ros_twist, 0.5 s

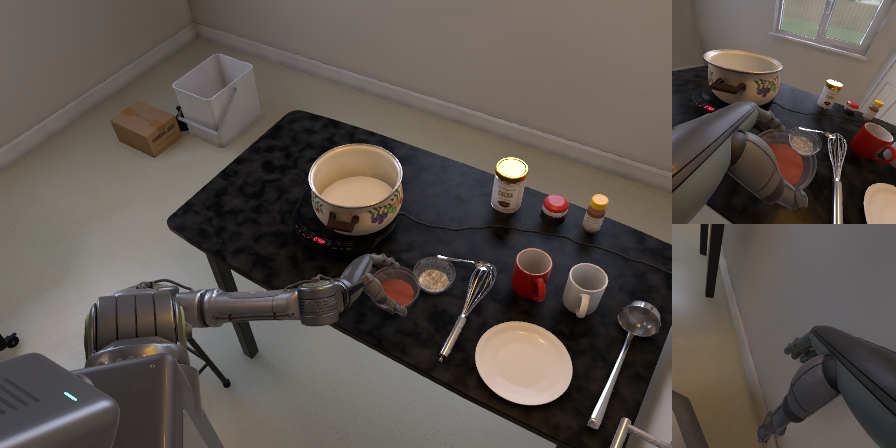R 345 -192 395, 0 0 -100, 100 0 0, 114, tips 18 -13 147, 25 124 148, 5 125 149, -15 125 145, -33 123 122. L 471 577 860, 70 -6 -71, -8 -100 0, 102, tips 17 3 148, 25 -118 148, 4 -115 149, -15 -110 145, -33 -111 128. Camera 293 -176 1911, 6 68 -73, 98 -17 -8

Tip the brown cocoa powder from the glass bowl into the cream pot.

right_twist: {linear: {x: 0.001, y: 0.002, z: 0.091}, angular: {x: 0.00, y: 0.00, z: 0.00}}
right_gripper: {position: 0.114}
right_thumb: {thumb_x: 0.000, thumb_y: 0.000, thumb_z: 0.000}
right_index: {index_x: 0.000, index_y: 0.000, index_z: 0.000}
right_middle: {middle_x: 0.000, middle_y: 0.000, middle_z: 0.000}
right_ring: {ring_x: 0.000, ring_y: 0.000, ring_z: 0.000}
right_little: {little_x: 0.000, little_y: 0.000, little_z: 0.000}
left_twist: {linear: {x: 0.000, y: -0.001, z: 0.090}, angular: {x: 0.00, y: 0.00, z: 0.00}}
left_gripper: {position: 0.087}
left_thumb: {thumb_x: 0.000, thumb_y: 0.000, thumb_z: 0.000}
left_index: {index_x: 0.000, index_y: 0.003, index_z: 0.002}
left_middle: {middle_x: 0.000, middle_y: 0.000, middle_z: 0.000}
left_ring: {ring_x: 0.000, ring_y: 0.000, ring_z: 0.000}
left_little: {little_x: 0.000, little_y: 0.000, little_z: 0.000}
